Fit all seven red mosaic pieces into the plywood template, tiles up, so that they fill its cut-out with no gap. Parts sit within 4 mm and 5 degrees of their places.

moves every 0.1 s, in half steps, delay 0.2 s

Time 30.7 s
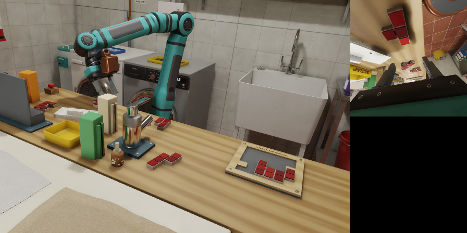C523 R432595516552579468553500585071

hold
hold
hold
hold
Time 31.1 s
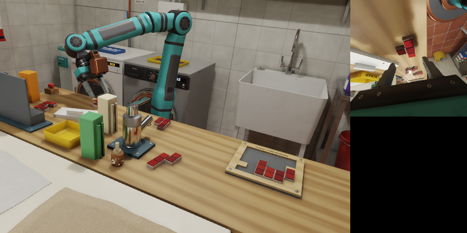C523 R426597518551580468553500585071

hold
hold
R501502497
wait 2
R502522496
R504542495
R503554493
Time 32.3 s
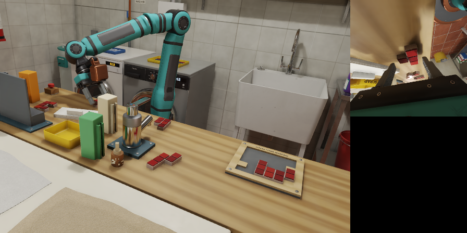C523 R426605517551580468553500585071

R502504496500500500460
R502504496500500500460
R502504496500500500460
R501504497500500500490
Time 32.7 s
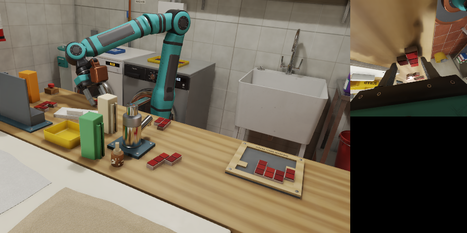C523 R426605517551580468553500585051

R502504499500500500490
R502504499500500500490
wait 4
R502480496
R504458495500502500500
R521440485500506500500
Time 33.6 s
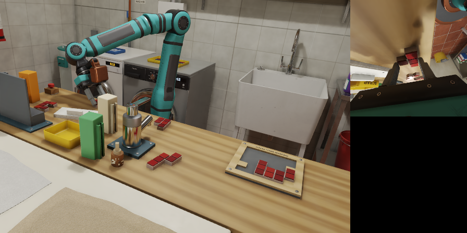C523 R426605517551580468553500585051

R541442472500512500500
R571450452500518500500
R593460438500524500500
R610472430500528500500
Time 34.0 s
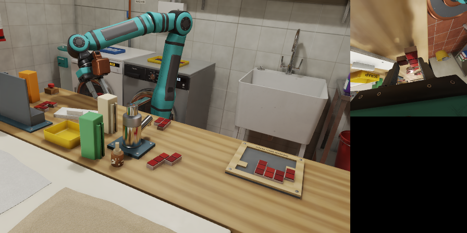C523 R434594513548580465559500581051

R614484426500530500500
R617494424499532498500
R616502425499532499500
R615506425499532499500
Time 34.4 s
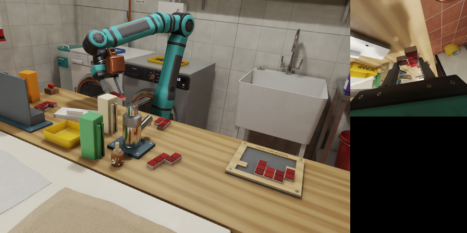C523 R451591502542581458570500571051

R613506427499530499500
R611506429498530499500
R607506431498528499500
R607506433498528499500
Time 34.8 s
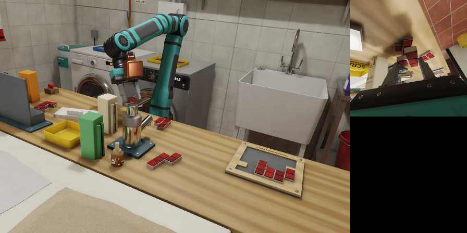C523 R470591490534580451582500557051

R606506432498528499500
R609508431498530499500
R611508429498530499500
R613508427498530499500
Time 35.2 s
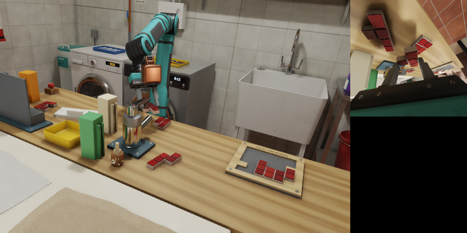C523 R488591479525580446591500542051

R616508426498530499500
R618508425500530500500
R618508427500530500500
R616508426500530500500
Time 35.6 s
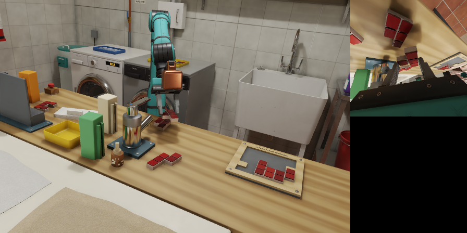C523 R507592467515580442597500525051

R615508428500532500500
R615506427498532498500
R617506429498532498500
R617508429498530498500
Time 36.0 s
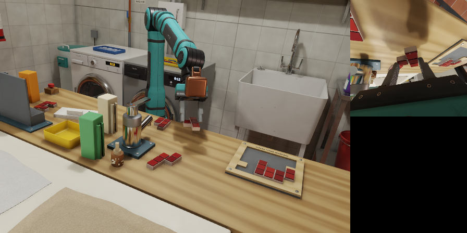C523 R526593455503580440600501506051

R615508430500530500500
R616508428500530500500
R615508429500530500500
R616508429500530500500
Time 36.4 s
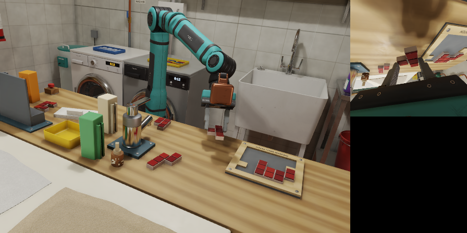C523 R546593443493580440599500488051

R616508430500530500500
R614508430500530500500
R614508431500530500500
R598514440500526500500
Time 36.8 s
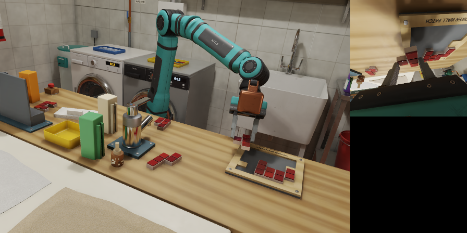C523 R566594432482580443595500470051

R575524456500520500500
R545528473500512500500
R522520486
R508510494500502500500
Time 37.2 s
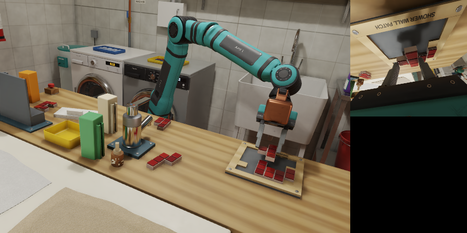C523 R580597423474580446591500458051

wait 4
R503506496
hold
hold
R502506499
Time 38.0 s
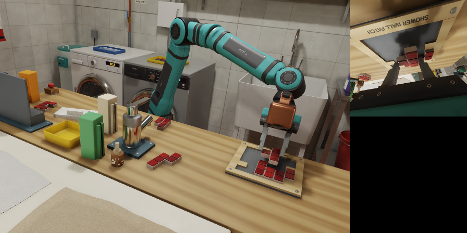C523 R581598423474580446590500457051

hold
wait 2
R501508497
R501512497500502500500
R501518497
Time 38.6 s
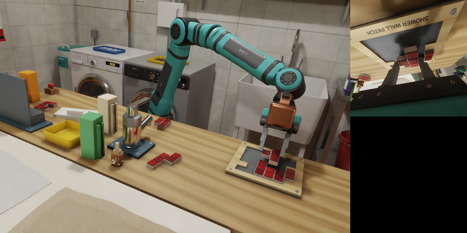C523 R581598423474580446590500457051

R501522497
R502526499
R501528497
R498522496
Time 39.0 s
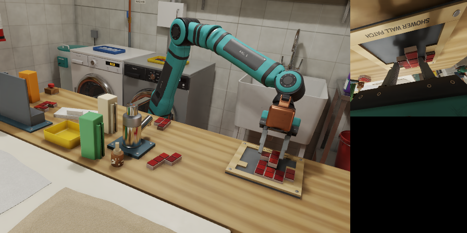C523 R581601423473580446590500456051

R497516495
hold
R498508496
R501508497
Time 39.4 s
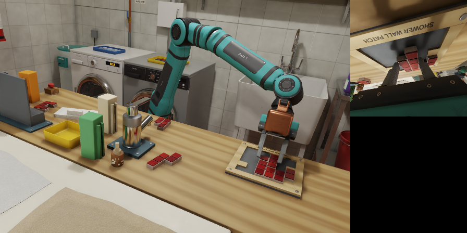C523 R580603423473580446590500456051

hold
hold
hold
hold
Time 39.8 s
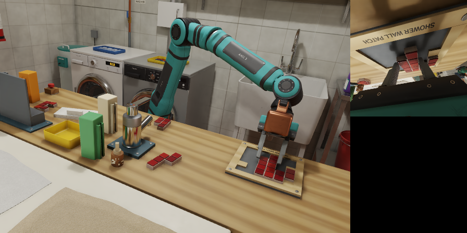C523 R580604423473580446590500456051

R501504497500500500510
R501504497500500500509
hold
hold
hold
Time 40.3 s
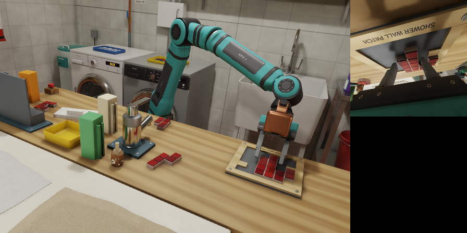C523 R580604423473580446590500456060

hold
R501478497
R497452499
R477442498500502500500
R447456497498504501500
R409480496498508501500
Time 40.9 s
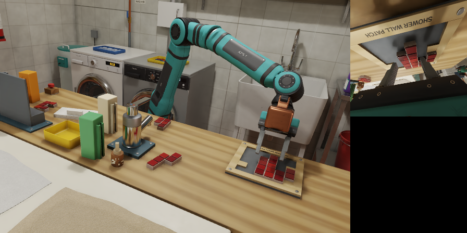C523 R579597423473580446590500456060

R382492497496508502485
R368502496496510502500
R362504497497510504500
R363506495497510504500
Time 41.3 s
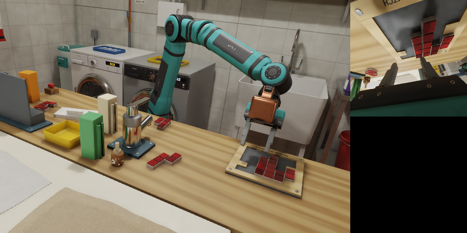C523 R561594422471579446588500452060

R363504498498510504500
R364506497497510502500
R362506497497510502500
R363506496497508502500
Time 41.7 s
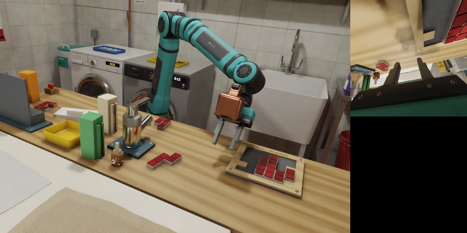C523 R537594422466577446585500447045

R369506497498508504500
R393512499498508504500
R424518498
R459518497
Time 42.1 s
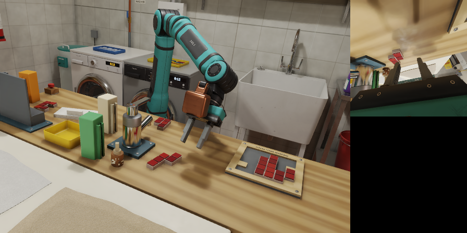C523 R514595422463576447582500443045

R483512497
hold
hold
hold
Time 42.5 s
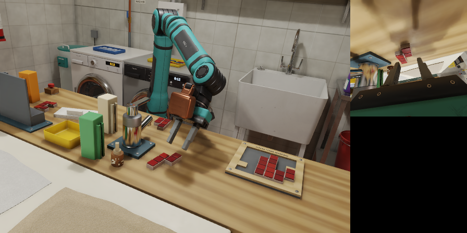C523 R509597422462576447581500442045

R500524497
R502544496
R502556496
R502550496
R500532497
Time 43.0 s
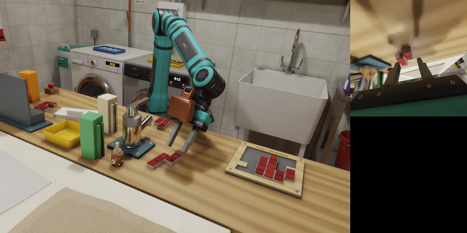C523 R509602422462576447581500442045

R500518497500502500500
hold
R502504499500500500460
R502502499500500500460
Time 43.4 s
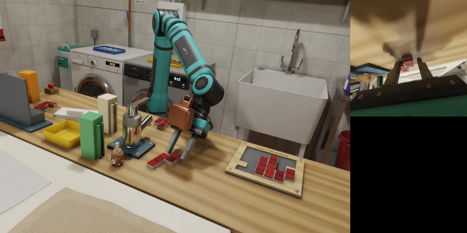C523 R509606422461575447581500441045

R502502499500500500460
R502502496500500500475
R502504496
hold
hold
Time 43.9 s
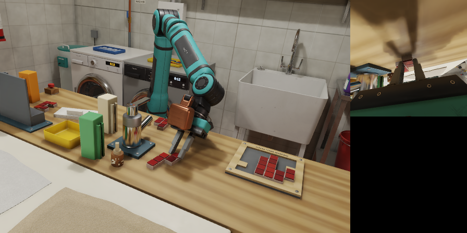C523 R509605422462575447581500441024

R502480499
R506460498
R527448500
R553460501500498500500
R590476502500496500500
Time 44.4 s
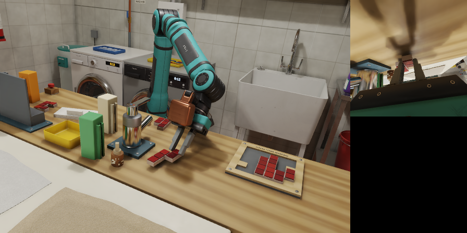C523 R510600422462576447581500441024

R616490503501494502500
R633498504500492500500
R637502507500492500500
R637502506500492500500
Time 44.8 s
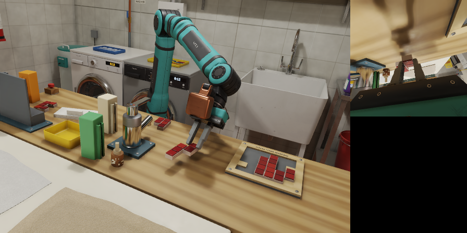C523 R527596423463575446583500444024

R636502506502492499500
R636502505502492499500
R636502506
R638502507500494500500
